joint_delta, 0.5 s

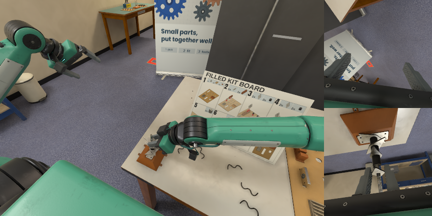R joints 88 11 -104 114 -115 34 -156, 398 199 900, -1 71 -71, -100 -1 1, 26. L joints -15 73 47 118 80 -85 62, 490 550 1095, 65 -6 -76, -53 67 -51, 110. Torso joints 591. Base. Camera 129 37 1386, 65 30 -70, 42 -91 0

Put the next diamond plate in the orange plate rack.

R579513553528600535505474 B500500500
